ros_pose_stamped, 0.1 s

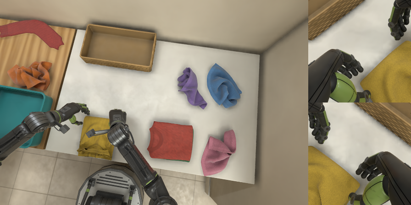R 600 -55 60, -23 20 -95, 95 25 -18, 41, tips 15 19 124, 21 74 125, 4 75 126, -13 75 122, -28 77 109. L 599 97 58, -23 -20 -95, -95 25 18, 41, tips 15 -19 124, 21 -75 125, 4 -75 125, -13 -75 122, -28 -77 109. Base. Camera 573 -264 897, 19 3 -98, 16 -99 0
right_pose: {position: {x: 0.6004, y: -0.0549, z: 0.0598}, orientation: {x: -0.611, y: -0.777, z: -0.006, w: 0.152}}
right_gripper: {position: 0.0407}
right_thumb: {thumb_x: 0.0151, thumb_y: 0.0188, thumb_z: 0.1241}
right_index: {index_x: 0.0212, index_y: 0.0744, index_z: 0.1251}
right_middle: {middle_x: 0.0040, middle_y: 0.0746, middle_z: 0.1255}
right_ring: {ring_x: -0.0125, ring_y: 0.0750, ring_z: 0.1217}
right_little: {little_x: -0.0278, little_y: 0.0765, little_z: 0.1091}
left_pose: {position: {x: 0.5988, y: 0.0973, z: 0.0578}, orientation: {x: 0.612, y: -0.776, z: 0.009, w: 0.156}}
left_gripper: {position: 0.0410}
left_thumb: {thumb_x: 0.0153, thumb_y: -0.0187, thumb_z: 0.1241}
left_index: {index_x: 0.0209, index_y: -0.0746, index_z: 0.1252}
left_middle: {middle_x: 0.0038, middle_y: -0.0748, middle_z: 0.1252}
left_ring: {ring_x: -0.0128, ring_y: -0.0748, ring_z: 0.1216}
left_little: {little_x: -0.0276, little_y: -0.0768, little_z: 0.1090}
base: {forward: 0.0000, left: 0.0000, turn_left: 0.000}

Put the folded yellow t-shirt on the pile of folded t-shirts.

right_pose: {position: {x: 0.6048, y: -0.0540, z: 0.0549}, orientation: {x: -0.610, y: -0.777, z: -0.006, w: 0.152}}
right_gripper: {position: 0.0409}
right_thumb: {thumb_x: 0.0151, thumb_y: 0.0185, thumb_z: 0.1241}
right_index: {index_x: 0.0212, index_y: 0.0748, index_z: 0.1254}
right_little: {little_x: -0.0280, little_y: 0.0764, little_z: 0.1094}
left_pose: {position: {x: 0.6043, y: 0.0961, z: 0.0525}, orientation: {x: 0.615, y: -0.773, z: 0.011, w: 0.158}}
left_gripper: {position: 0.0414}
left_thumb: {thumb_x: 0.0152, thumb_y: -0.0180, thumb_z: 0.1246}
left_middle: {middle_x: 0.0041, middle_y: -0.0754, middle_z: 0.1246}
left_ring: {ring_x: -0.0128, ring_y: -0.0749, ring_z: 0.1216}
left_little: {little_x: -0.0280, little_y: -0.0765, little_z: 0.1093}
base: {forward: 0.0001, left: 0.0000, turn_left: 0.000}
